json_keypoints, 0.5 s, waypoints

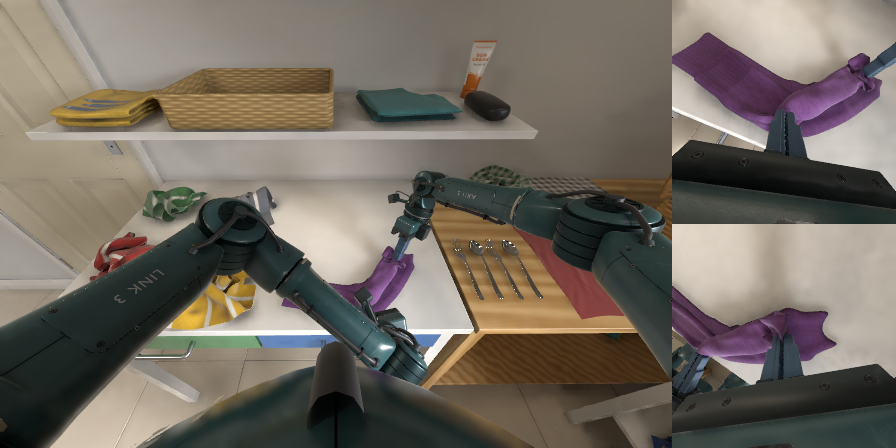R 537 -172 854, -24 24 -94, 67 -66 -34, 3. L 375 -58 853, 75 15 -65, 21 -98 3, 2. Base. Head 0 43. Camera 112 0 1366, 73 0 -68, 0 -100 0
{"right": {"points": [566.3, -201.0, 966.8, 529.4, -165.0, 857.9, 544.6, -180.0, 850.1]}, "left": {"points": [285.7, -76.1, 931.3, 377.4, -69.0, 853.5, 372.8, -47.9, 853.0]}, "base": [0.0, 0.0, 0.000], "head": [0.000, 0.750]}

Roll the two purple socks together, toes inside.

{"right": {"points": [565.9, -200.6, 966.0, 530.3, -165.7, 856.4, 543.9, -179.3, 849.6]}, "left": {"points": [283.2, -76.1, 926.7, 375.2, -68.2, 849.5, 371.0, -48.7, 849.0]}, "base": [0.0, -0.1, 0.000], "head": [0.002, 0.748]}
